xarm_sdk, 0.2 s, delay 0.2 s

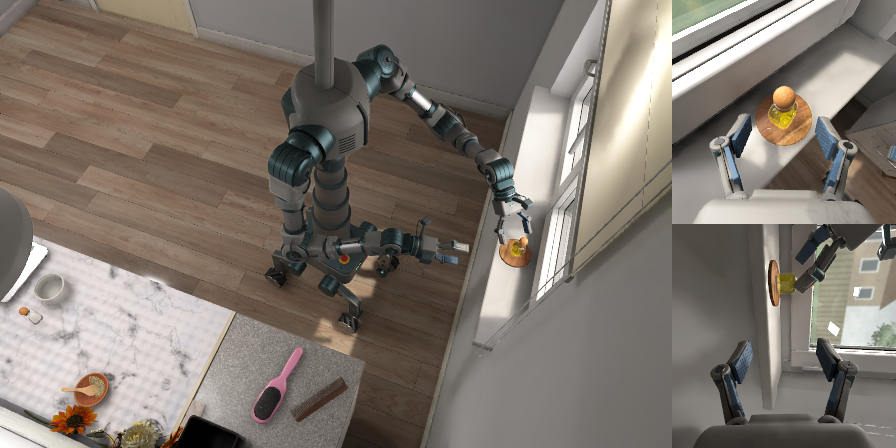R 537 -81 178, 91 40 -14, 12 6 99, 80. L 654 60 193, 64 -40 -66, -53 -85 0, 80. Base. Camera 557 -820 1510, -27 41 -87, 84 54 0
right.set_servo_cartesian([537.0, -81.2, 177.6, 97.8, 0.0, 114.0])
right.set_gripper_position(711)
left.set_servo_cartesian([654.4, 59.7, 192.5, 179.7, -49.0, -31.9])
left.set_gripper_position(711)
base.move(0.0, 0.0, 0.0)

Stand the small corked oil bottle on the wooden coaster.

right.set_servo_cartesian([536.8, -80.7, 177.8, 97.8, 0.1, 114.0])
left.set_servo_cartesian([607.6, 89.0, 240.5, 179.5, -48.9, -31.8])
base.move(-0.1, -0.1, 0.0)
